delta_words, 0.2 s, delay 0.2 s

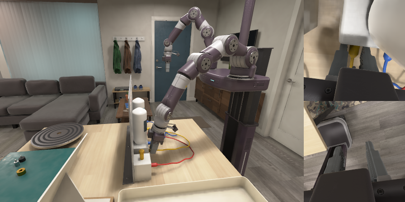R 134 165 1315, -1 100 1, -3 -1 100, 38. L 1 482 637, -24 97 9, -12 -12 99, 24. Base. Camera 540, 0 33 95, 100 1 0

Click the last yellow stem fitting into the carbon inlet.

R right 1 away 1 L right 2 up 2 tipaway 0 open 34 B500500500
